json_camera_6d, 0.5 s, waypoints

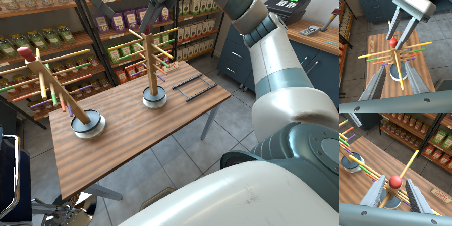R -97 -367 544, -56 28 78, 43 -71 56, 54. L -215 -350 438, 52 18 83, 57 65 -50, 50. Base. Camera 1420, 0 -62 -79
{"right": {"position": [-0.097, -0.367, 0.544], "rotation": [-0.714, -0.644, -0.273, 0.426, -0.710, 0.561], "gripper": 0.054}, "left": {"position": [-0.215, -0.350, 0.438], "rotation": [0.630, -0.740, -0.234, 0.572, 0.647, -0.505], "gripper": 0.050}, "base": [0.000, 0.000, 0.000]}

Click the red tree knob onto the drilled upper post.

{"right": {"position": [-0.042, -0.343, 0.481], "rotation": [-0.714, -0.644, -0.274, 0.426, -0.711, 0.559], "gripper": 0.054}, "left": {"position": [-0.215, -0.350, 0.438], "rotation": [0.630, -0.740, -0.235, 0.572, 0.647, -0.504], "gripper": 0.050}, "base": [0.000, 0.000, 0.000]}
